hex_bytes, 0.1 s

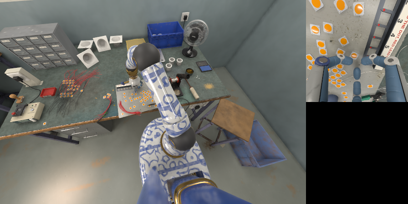R -141 703 522, 0 100 0, 10 0 99, 23, tips 0 -20 132, 17 10 132, -17 10 133. Base. Camera 1481, 0 87 49, 100 0 0

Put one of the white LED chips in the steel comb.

8147DA820800800800D62800800800800800800800800800800800800
